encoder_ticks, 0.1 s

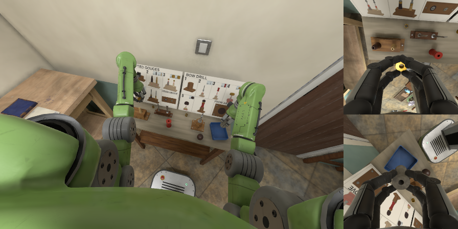R joints 5 -13 81 41 125 142 -24, 513 -235 182, 0 0 -100, -81 59 0, 15, tips 19 -14 146, 18 17 146, -18 17 146, -18 -16 146. L joints 17 -7 93 26 58 -145 132, 508 330 236, 0 0 -100, 2 -100 0, 0, tips 20 3 145, 18 -5 146, -18 -7 146, -18 9 147. Torso joints 789. Base. Camera 100 17 801, 51 13 -85, 24 -97 0
2105,1906,2974,2516,3466,3663,1770,15,19,-14,146,18,17,146,-18,17,146,-18,-16,146,2244,1963,3105,2344,2708,394,3548,0,20,3,145,18,-5,146,-18,-7,146,-18,9,147,789,0,0,2048

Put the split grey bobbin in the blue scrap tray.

2108,1908,2892,2561,3515,3591,1818,1,18,2,139,18,-7,136,-18,-7,135,-18,6,135,2244,1963,3105,2344,2707,394,3548,0,18,-2,143,18,2,142,-18,0,143,-18,-1,142,789,0,0,2048
